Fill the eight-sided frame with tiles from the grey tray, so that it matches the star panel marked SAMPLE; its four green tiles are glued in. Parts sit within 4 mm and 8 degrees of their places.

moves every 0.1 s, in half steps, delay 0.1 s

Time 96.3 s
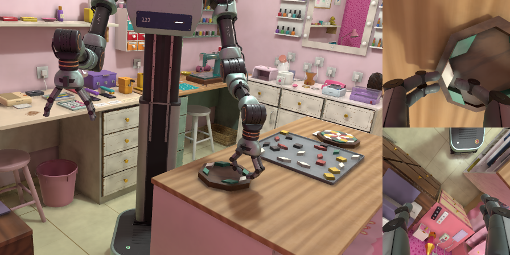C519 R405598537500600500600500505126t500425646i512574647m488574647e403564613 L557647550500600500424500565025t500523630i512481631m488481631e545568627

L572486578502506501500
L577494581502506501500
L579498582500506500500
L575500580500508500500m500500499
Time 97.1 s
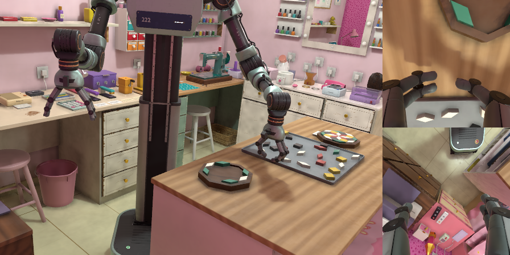C519 R405598537500600500600500505126t500425646i512574647m488574647e403564613 L587643581501600500430501572030t500524630i512477631m488477631e571566658

L575498580499506502500
L575498580501508503500
L574498579502508501500
L574498581500506500500
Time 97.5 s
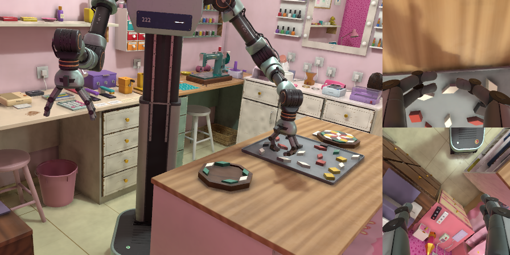C519 R405598537500600500600500505126t500425646i512574647m488574647e403564613 L603643598500600500434500575030t500524630i512477631m488477630e585555671

L572498578498506499500
L574498581500506500500
L574498581500506500500
L572496578500506500500
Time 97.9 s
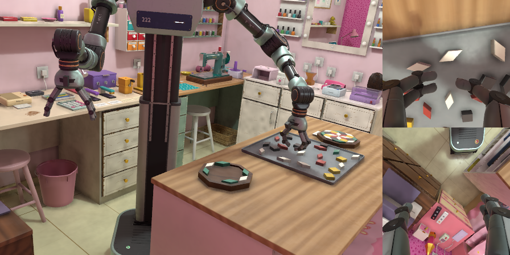C519 R405598537500600500600500505126t500425646i512574647m488574647e403564613 L619643615500600500438500578030t500524630i512477631m488477630e595542679

L564496568500506500500
L552496556
L528498534501502498500
L506498513501502498500
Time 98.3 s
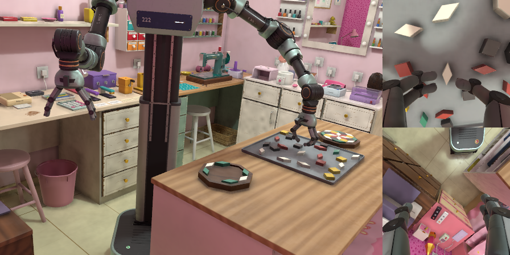C519 R405598537500600500600500505126t500425646i512574647m488574647e403564613 L633643630499600500441500581030t500524630i512477631m488477630e599533681

L498498503
hold
L497502501
L497524501
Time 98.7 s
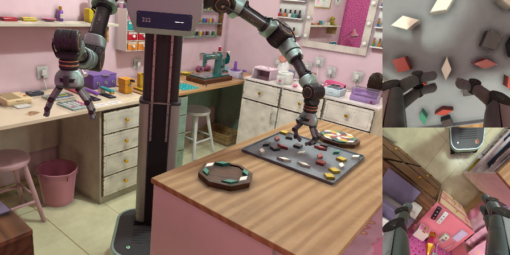C519 R405598537500600500600500505126t500425646i512574647m488574647e403564613 L634643631500600500442500581030t500524630i512477631m488477630e600532681

L496548500
L494552499
L496540500
L496522502
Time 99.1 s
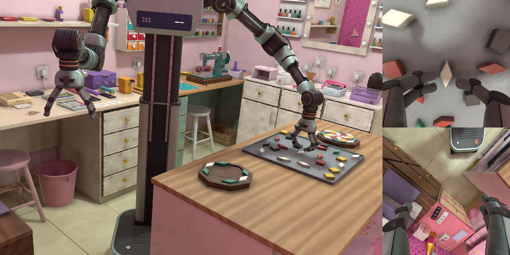C519 R405598537500600500600500505126t500425646i512574647m488574647e403564613 L633651631499600500441500581030t500524630i512477631m488477630e594543679

hold
hold
hold
hold
hold
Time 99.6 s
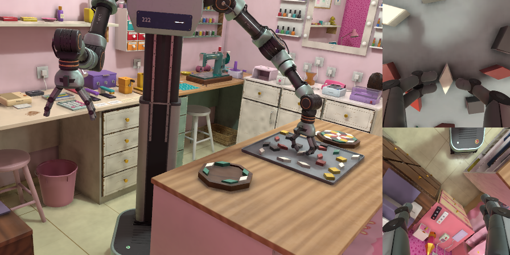C519 R405598537500600500600500505126t500425646i512574647m488574647e403564613 L633655631500600500441500581030t500524630i512477631m488477630e592546678

L496496500
hold
hold
hold
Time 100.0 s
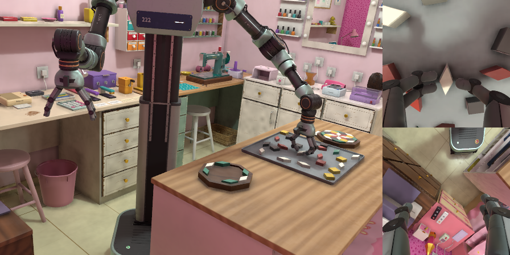C519 R405598537500600500600500505126t500425646i512574647m488574647e403564613 L633654631500600500441500581030t500524630i512477631m488477630e592546678

L500498504
hold
hold
L499498502
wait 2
Lt500496500i500505499m500504500
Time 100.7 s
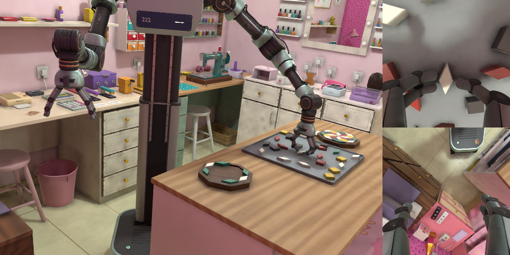C519 R405598537500600500600500505126t500425646i512574647m488574647e403564613 L633655631500600500441500581030t500524630i512477631m488477630e592546678

Lt500495500i500506499m500505500
Lm500505500
Lt500497500i500505500m500505500
Lt500498500i500505500m500505500
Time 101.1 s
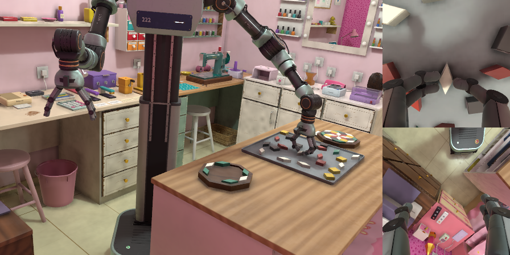C519 R405598537500600500600500505126t500425646i512574647m488574647e403564613 L633655631500600500441500581021t500520630i512482630m488481630e592546678

Lt500497500i500505500m500505500
Lt500497500i500505500m500505500
Lt500501499i500501500m500501500
Lt500497497i500502498m500502498
Lt500494496i500504497m500504497
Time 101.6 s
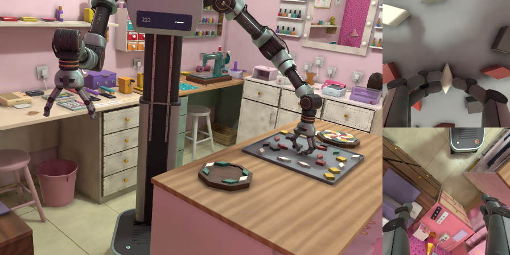C519 R405598537500600500600500505126t500425646i512574647m488574647e403564613 L633654631500600500441500581016t500519630i512486631m488486631e592546678

Lt500492496i500506497m500505497
hold
Lt500491496i500507497m500507497
L499496502
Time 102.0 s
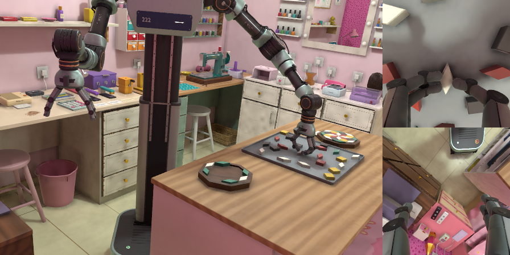C519 R405598537500600500600500505126t500425646i512574647m488574647e403564613 L633655631500600500441500581016t500519630i512485631m488486630e592546678

L499488502
L499466502
L494444499
L467442477500510500500
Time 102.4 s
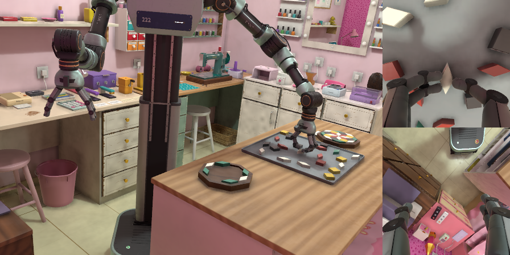C519 R405598537500600500600500505126t500425646i512574647m488574647e403564613 L633650631500600500441500581016t500519630i512485631m488486631e594543679

L439456458500520500500
L419472440500528500500
L415488436499530502500
L410496430499532502500
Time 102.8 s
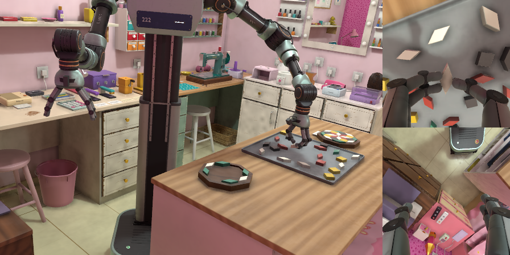C519 R405598537500600500600500505126t500425646i512574647m488574647e403564613 L620643621500600500455500589016t500519630i512485631m488486631e598535681

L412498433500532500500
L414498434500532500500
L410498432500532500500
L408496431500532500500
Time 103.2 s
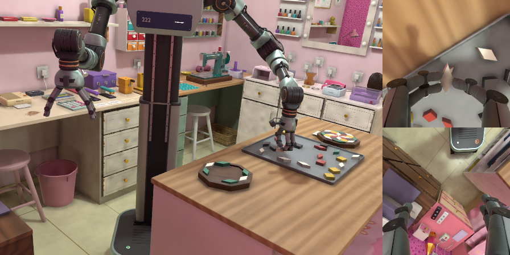C519 R405598537500600500600500505126t500425646i512574647m488574647e403564613 L602643606500600500477500597016t500519630i512485631m488486631e590548678

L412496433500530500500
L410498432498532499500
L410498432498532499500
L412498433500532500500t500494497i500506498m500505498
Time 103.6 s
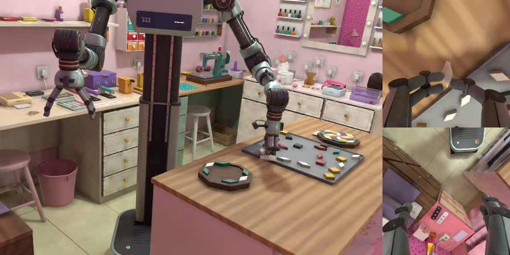C519 R405598537500600500600500505126t500425646i512574647m488574647e403564613 L584643591500600500500500600005t500513627i512490629m488490629e576563669

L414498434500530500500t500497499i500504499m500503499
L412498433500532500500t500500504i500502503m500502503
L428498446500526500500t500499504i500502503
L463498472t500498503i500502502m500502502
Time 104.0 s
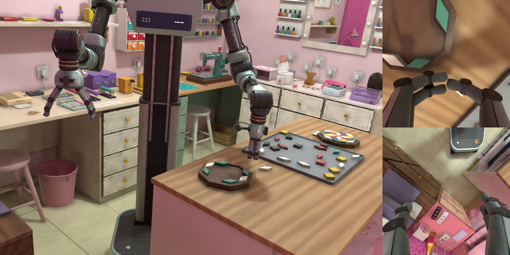C519 R405598537500600500600500505126t500425646i512574647m488574647e403564613 L566642576500600500523500597000t500510628i512494629m488493629e559573657

Lt500496501m500503501
Lt500499499m500502499
L502498504t500497497i500503498m500503498
L515498514500502500500t500500498i500500499m500500499
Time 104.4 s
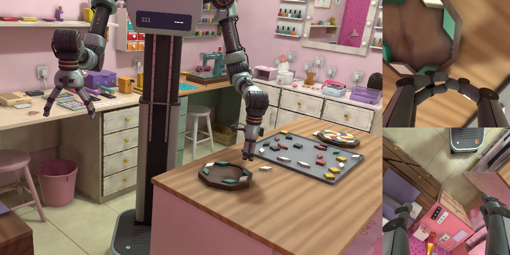C519 R405598537500600500600500505126t500425646i512574647m488574647e403564613 L563642574500600500525500597000t500507629i512496630m488496630e554574653

L534498528t500508501i500491501m500491501
L555498544500504500500t500516502i500485501m500485501
L573498557500504500500t500516503i500483501m500483501
L581500562499504502500t500510501i500488500
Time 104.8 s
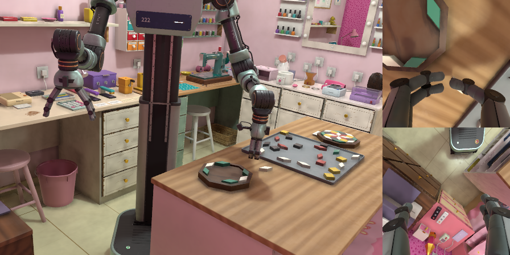C519 R405598537500600500600500505126t500425646i512574647m488574647e403564613 L572642581500600500528500596014t500517630i512486631m488486630e561572658

L582500565499506502500
L584498566500506500500
L580498564500506500500t500501499
L580498561500506500500
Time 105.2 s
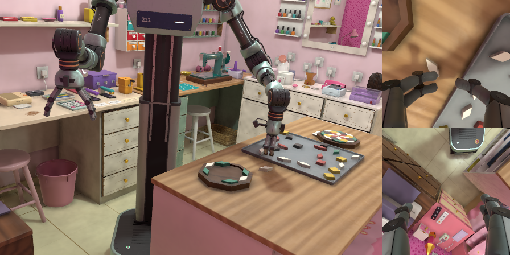C519 R405598537500600500600500505126t500425646i512574647m488574647e403564613 L589643594500600500531500595029t500524630i512477631m488478631e576563669

L580498561500504500500
L573498557500504500500
L559498549500504500500
L537498532
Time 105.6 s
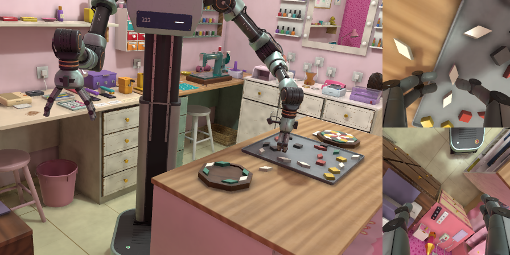C519 R405598537500600500600500505126t500425646i512574647m488574647e403564613 L605643606500600500535500594030t500524629i512477631m488477631e589551676

hold
hold
hold
hold
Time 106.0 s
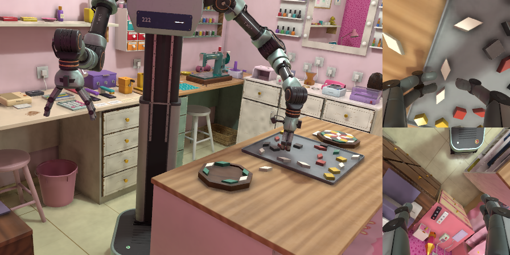C519 R405598537500600500600500505126t500425646i512574647m488574647e403564613 L608643609500600500535500594030t500524629i512477631m488477631e591547678

hold
L499526502
L499552502
L496556502
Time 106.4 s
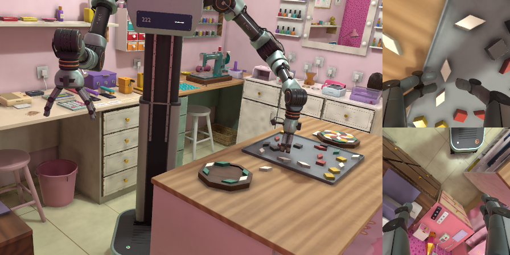C519 R405598537500600500600500505126t500425646i512574647m488574647e403564613 L608647609499600500535500594030t500524629i512477631m488477631e590549677

L497542501
L497524501
hold
hold
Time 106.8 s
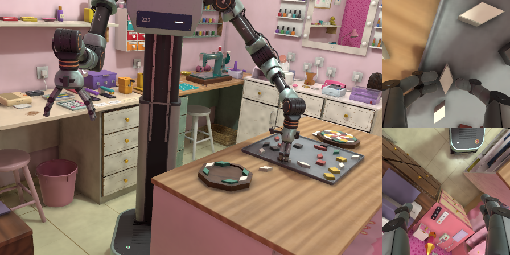C519 R405598537500600500600500505126t500425646i512574647m488574647e403564613 L608655609499600500535500594030t500524629i512477631m488477631e584556673

hold
hold
Lt500495500i500504500m500505500
Lt500494500i500505500
Li500505500m500505500
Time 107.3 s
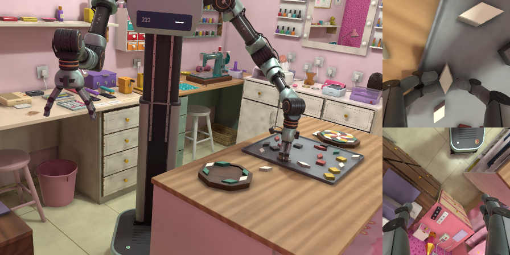C519 R405598537500600500600500505126t500425646i512574647m488574647e403564613 L608655609500600500535500594028t500523629i512478631m488478631e584556674

Lt500497500i500505500m500505500
Lt500498500i500505500m500505500
Lt500498500i500505500m500505500
Lt500502500i500501500m500503500
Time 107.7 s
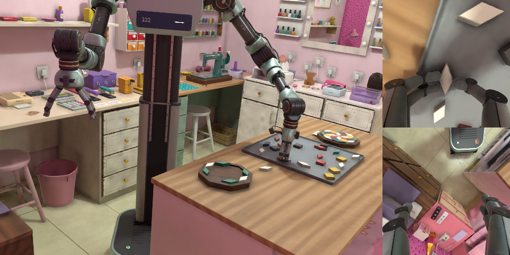C519 R405598537500600500600500505126t500425646i512574647m488574647e403564613 L608655609500600500535500594017t500518629i512484631m488485631e584556674

Lt500499498i500502498m500502498
Lt500495497i500504498m500504497
Li500503498
Lt500493497i500505498m500504498
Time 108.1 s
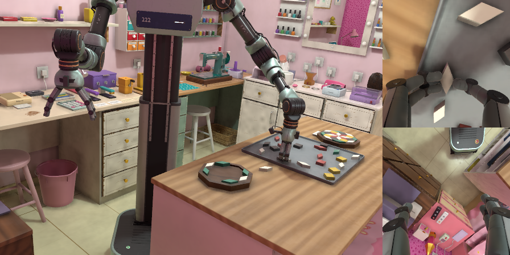C519 R405598537500600500600500505126t500425646i512574647m488574647e403564613 L608655609500600500535500594016t500519629i512485630m488486631e584556674

Lm500505498
hold
L499496502
L499490502
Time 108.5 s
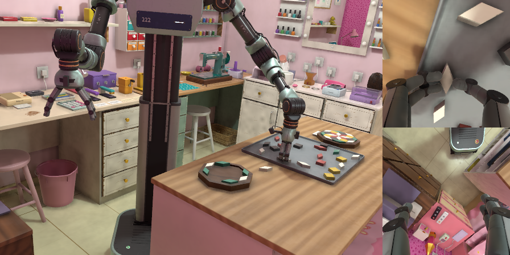C519 R405598537500600500600500505126t500425646i512574647m488574647e403564613 L608655609500600500535500594016t500519629i512485631m488486631e584556674

L499466502
L494442499498502499500t500493496m500506497
L467440477498504499500i500506497
L436456455500508500500
